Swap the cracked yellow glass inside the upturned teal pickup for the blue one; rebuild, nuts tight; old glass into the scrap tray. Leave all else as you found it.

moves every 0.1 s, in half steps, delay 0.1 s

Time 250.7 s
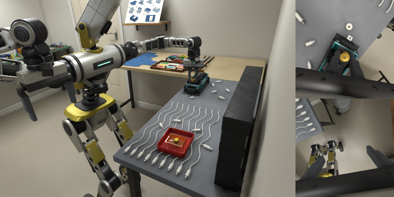C527 R431571369500600500437500423110e361532377 L564612511500600499409500542025e523564571

L500500500502606500500
L500500500500608500500
L500500500500608500500
L502500500500606500500
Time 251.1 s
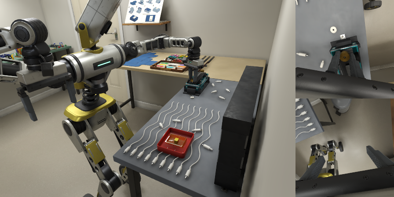C527 R431571369500600500437500423110e361532377 L564612511500600500466500594025e523564571

L502500500500606500500
L502500500500608500500
L502500500500608498500
L502500500500606498500
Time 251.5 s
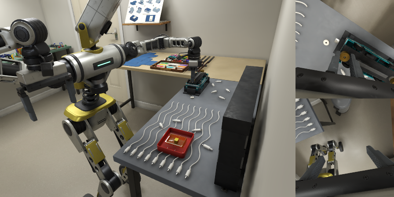C527 R431571369500600500437500423110e361532377 L564612511500600500544500590025e523564571

L502500500500606500500
L502500500500608500500
L500500500500608498500
L500500498500608498500
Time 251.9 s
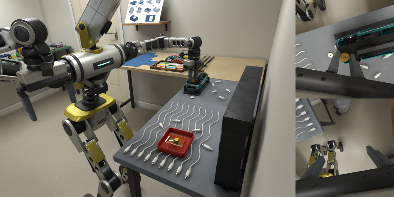C527 R431571369500600500436500423110e361532377 L564612511500600500595500531025e523564571

L500500498500606500500
L500500500500606500500
L500500500500608500500
L500500500500608500500
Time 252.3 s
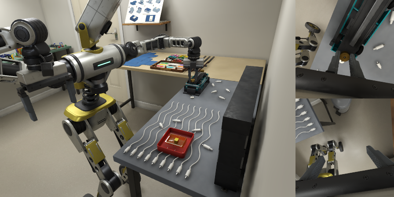C527 R431571369500600500436500423110e361532377 L564612511500600500589500454025e523564571

L500500500500608500500
L500500500500608500500
L500500500500608500500
L500500500500606500500
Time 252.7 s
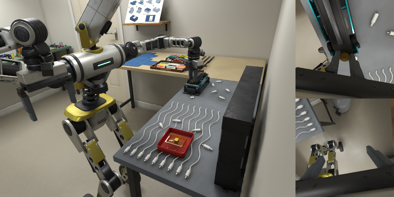C527 R431571369500600500436500423110e361532377 L564612511500600500529500404023e523564571

L500500500500606500500
L500500498500610500500
L500500498500602500500
L500500500500564500500
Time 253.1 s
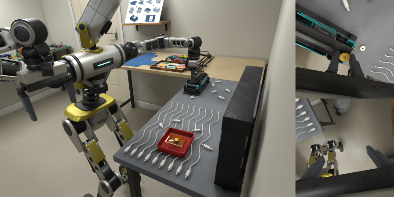C527 R431571369500600500437500423110e361532377 L564612511500600500454500411024e523565570

L500500500500524500500
hold
L500500500500500500500
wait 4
L500500500500500500512
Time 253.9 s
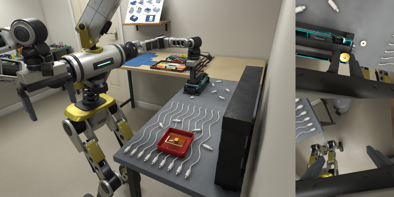C527 R431571369500600500436500423110e361532377 L564612511500600500445500416023e523565570

hold
hold
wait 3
L500502500500524500500
L500506500500544500465
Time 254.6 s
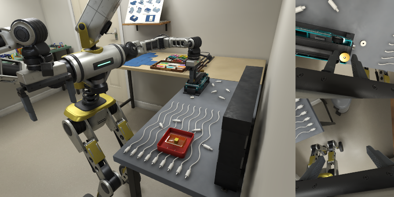C527 R431571369500600500436500423110e361532377 L564612511500600500444500417035e523565570

L500504500500534500500
hold
hold
hold
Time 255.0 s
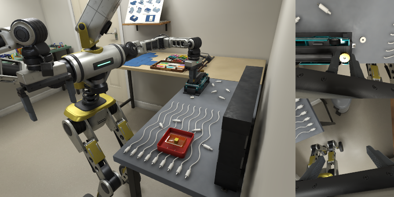C527 R431571369500600500436500423110e361532377 L564613511500600500429500430024e523565571

hold
L500500500500452500500
L500500500500402500500
L500500500500382500500
L500500500500380500500
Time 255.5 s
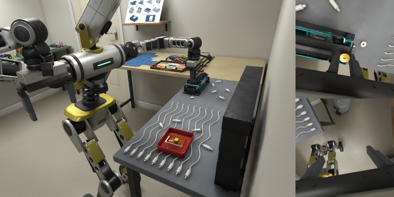C527 R431571369500600500436500423110e361532377 L564613511500600500467500405023e523565571

L500500500500378500500
L500500500500380500500
L500500500500380500500
L500500498500380500500
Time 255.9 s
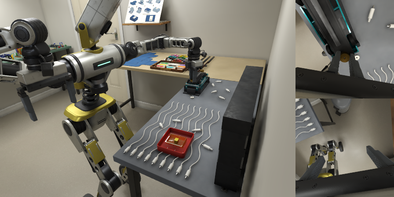C527 R431571369500600500437500423110e361532377 L564612511500600500553500415023e523564571

L500500498500380500500
L500500498500380500500
L500500498500380500500
L500500498500380500500
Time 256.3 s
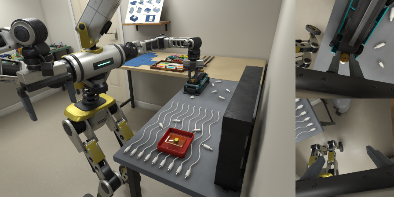C527 R431571369500600500437500423110e361532377 L564612511500600500599500489023e523565571

L500500498500380500500
L502500498500380498500
L502500498500382498500
L502500500500382500500
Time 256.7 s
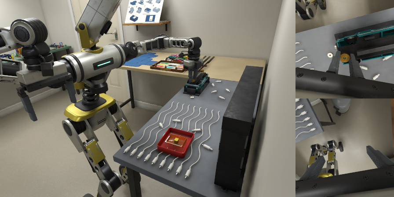C527 R431571369500600500437500423110e361532377 L564612511500600500571500570023e523565570

L502500500500380500500
L502500500500378498500
L502500500500380498500
L504500500500380500500
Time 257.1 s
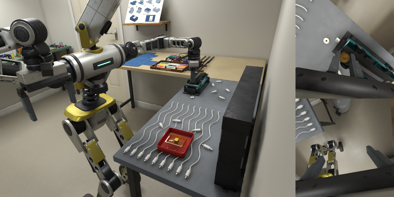C527 R431571369500600500436500423110e361532377 L564612511500600500490500600023e523564571

L504500502500380500500
L502500502500380500500
L502500502500380500500
L502500500500380500500
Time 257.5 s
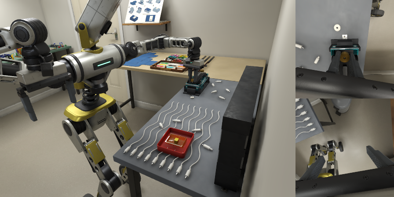C527 R431571369500600500436500423110e361532377 L564612511500600500417500555023e523564571

L500500500500380500500
L500498500500396500510
L500498502500480500500
L500500500500568500500
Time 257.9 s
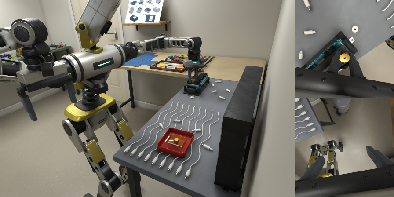C527 R431571369500600500437500423110e361532377 L564612511500600500402500483033e523564571

L500500500500610500500
L500500500500620500500
L500498500500620500500
L500500500500620500500
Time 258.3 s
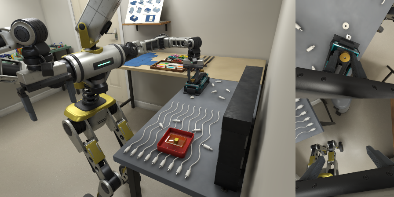C527 R431571369500600500437500423110e361532377 L564612511500600500419500558033e523565571

L500500500500620500500
L500500500500620500500
L500500498500620500500
L500500500500620500500
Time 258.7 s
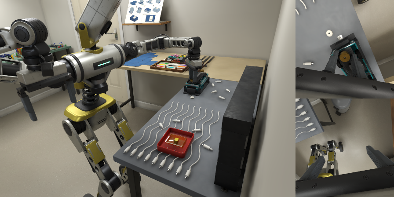C527 R431571369500600500436500423110e361532377 L564612511500600500494500600033e524565570

L500500500500620500500
L500500500500618500500
L500500500498618500500
L500500500498620500500
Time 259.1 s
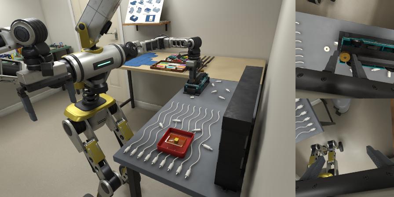C527 R431571369500600500436500423110e361532377 L564612511500600500574500567033e523564571

L500500500500620500500
L500498500500620500500
L500498500500620500500
L500498500500620500500
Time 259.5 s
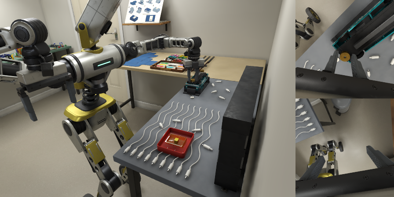C527 R431571369500600500436500423110e361532377 L564612511500600500599500485033e523564571

L500500500500620500500
L502500500500620500500
L500500500500620500500
L500500500500618500500
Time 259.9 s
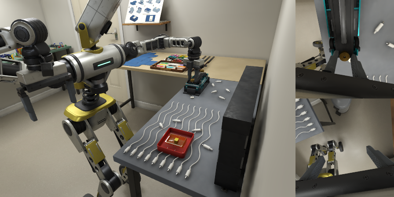C527 R431571369500600500436500423110e361532377 L564612511500600500550500413033e523565570

L500500500500618500500
L500500500500620500500
L500500500500620500500
L500500500500604500487
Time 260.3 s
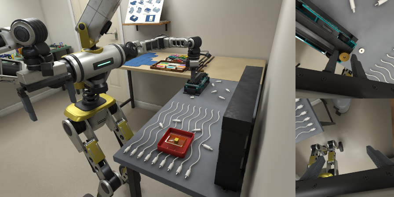C527 R431571369500600500436500423110e361532377 L564612511500600500464500407033e523565570

L500500500500522500500
L500500500500432500500
L500500500500388500500
L500500500500380500500
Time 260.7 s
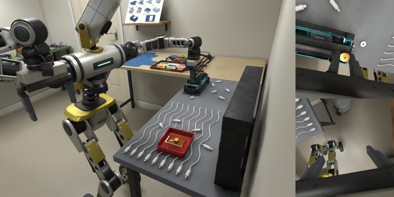C527 R431571369500600500437500423110e361532377 L564612511500600500468500405023e523565571

L500500500500380500496
L500500500500380500500
L500500500500380500500
L500500500500380500500
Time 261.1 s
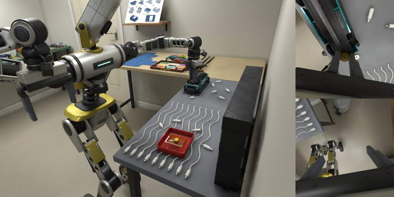C527 R431571369500600500437500423110e361532377 L564612511500600500553500416023e523564571

L500500498500380500500
L500500498500380500500
L500500500500380500500
L500500500500380500500
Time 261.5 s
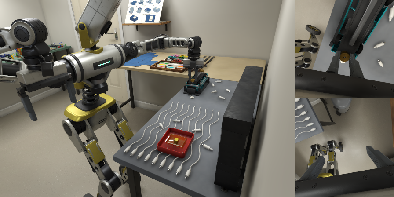C527 R431571369500600500437500423110e361532377 L564612511500600500599500489023e523565571

L500500498500380500500
L500500498500380500500
L502500500500380500500
L502500500500380500500
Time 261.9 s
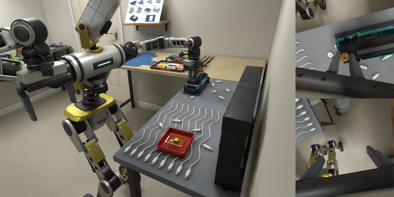C527 R431571369500600500437500423110e361532377 L564612511500600500571500570023e523565570

L502500500500380498500
L502500500500380498500
L502500500500380500500
L502500500500380500500
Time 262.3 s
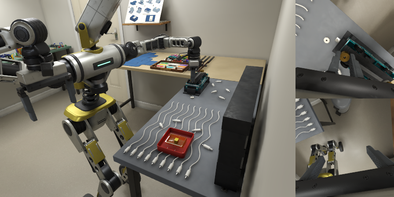C527 R431571369500600500436500423110e361532377 L564612511500600500490500600023e523565570

L502500500500380500500
L502500502500380500500
L502500502500380500500
L502500502500380500500
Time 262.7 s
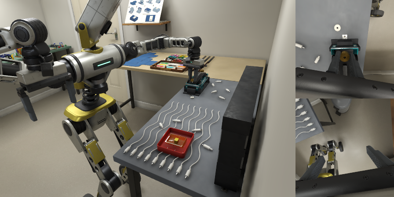C527 R431571369500600500436500423110e361532377 L564612511500600500416500555023e523564571

L500500500500380500500
L500500500500388500500
L500500500500430500500
hold
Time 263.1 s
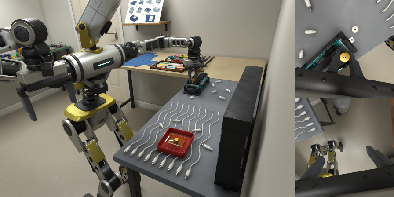C527 R431571369500600500436500423110e361532377 L564612511500600500403500476023e523564571

L500500500500496500500
hold
hold
L500500500500550500510
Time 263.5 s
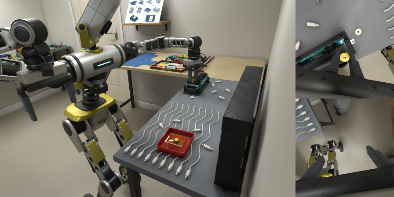C527 R431571369500600500437500423110e361532377 L564612511500600500404500471023e523565571

L500500500500600500500
L500500500500618500500
L500500500500620500500
L500500500500620500500
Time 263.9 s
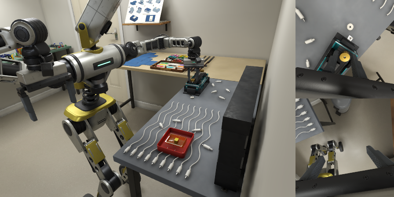C527 R431571369500600500437500423110e361532377 L564612511500600500408500539033e523565570

L500500500500620498500
L500500500500620498500
L500500500500620500500
L500500500500620500500
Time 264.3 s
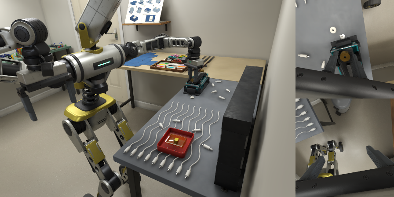C527 R431571369500600500436500423110e361532377 L564612511500600500473500596033e523565571

L500500500500618500500
L500500500500618500500
L500500500500620500500
L500500500500620500500
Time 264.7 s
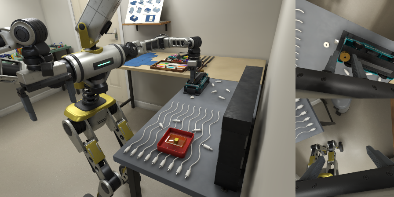C527 R431571369500600500436500423110e361532377 L564612511500600500557500582033e523565570

L500500500500620500500
L500500500500620500500
L500500500500620500500
L500500500500620500500
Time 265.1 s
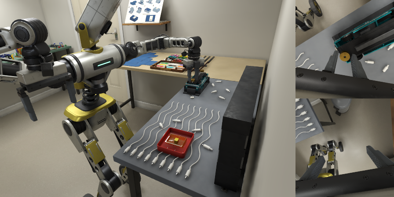C527 R431571369500600500436500423110e361532377 L564612511500600500600500507033e524565570

L500500500500620500500
L500500500500620500500
L500500500500618500500
L500500500500618500500
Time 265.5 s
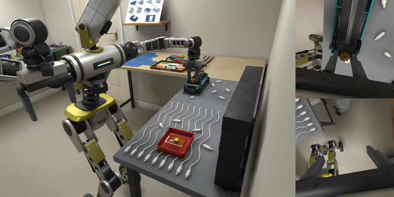C527 R431571369500600500436500423110e361532377 L564611511500600500568500426033e524565570

L500500500500620500500
L500500500500620500500
L500500500500620500500
L500500500500620500500
